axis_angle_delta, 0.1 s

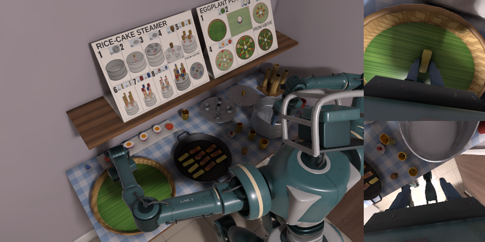R 335 -154 187, 0 0 -100, -4 -100 0, 76. L 385 575 20, 0 0 -100, 27 -96 0, 26. Base. Camera -276 567 1090, 63 -24 -74, -36 -93 0

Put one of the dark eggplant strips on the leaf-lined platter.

right position: 0.0 0.0 0.0
left position: 0.0 0.0 0.5; rotation: -0.26 0.61 -0.75 0.1; gripper: 3.3
base: 0.0 0.0 0.0
